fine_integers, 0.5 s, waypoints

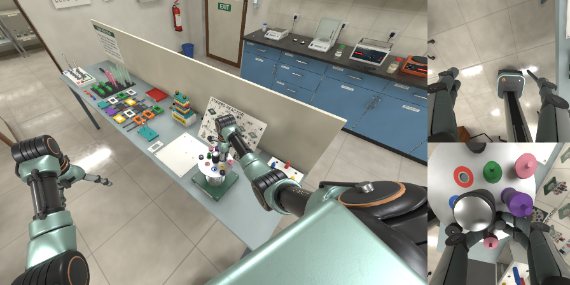R 579 -353 198, 4 -4 -100, 70 -71 6, 10, tips 0 -15 145, 12 13 146, -12 13 146. L 603 217 322, 0 0 -100, 0 -100 0, 126, tips 0 75 145, 12 -74 147, -12 -74 147. Base. Head -29 47. Camera 125 -39 908, 59 -33 -74, -49 -87 0
57896,-35251,19807,28541,11728,359,1035,0,-1455,14476,1152,1308,14627,-1151,1271,14633,60280,21748,32163,31399,-2,56,12610,0,7514,14545,1151,-7408,14653,-1152,-7408,14653,0,0,0,-5089,8274

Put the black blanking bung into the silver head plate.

57942,-35248,19411,28540,11730,352,1798,0,-1789,14513,1152,1706,14641,-1152,1667,14645,60279,21746,32163,31397,-3,53,12610,0,7516,14543,1152,-7410,14652,-1152,-7410,14652,-7,-3,-3,-5115,8265
